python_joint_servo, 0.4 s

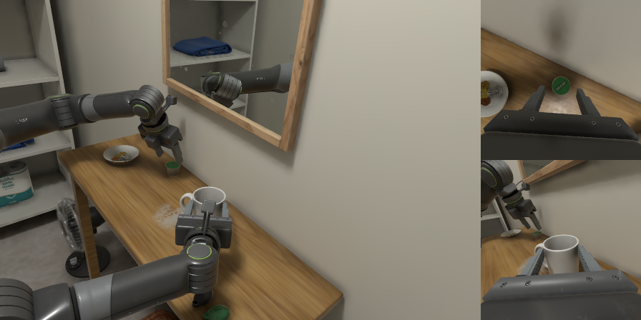R joints 78 -22 15 88 -59 91, 603 333 87, -7 99 -14, 100 7 0, 67. L joints 17 79 105 60 -105 78, 452 578 68, 16 36 -92, 91 -42 0, 63. Torso joints 529. Camera 677 -289 581, -2 87 -50, 99 7 9
right.servo_j([1.364, -0.383, 0.261, 1.528, -1.022, 1.590])
right.gripper.move(0.067)
left.servo_j([0.290, 1.380, 1.831, 1.051, -1.825, 1.366])
left.gripper.move(0.063)
torso.move(0.529)

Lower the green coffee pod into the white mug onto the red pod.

right.servo_j([1.367, -0.384, 0.257, 1.528, -1.022, 1.589])
left.servo_j([0.264, 1.335, 1.798, 0.994, -1.796, 1.340])
left.gripper.move(0.059)
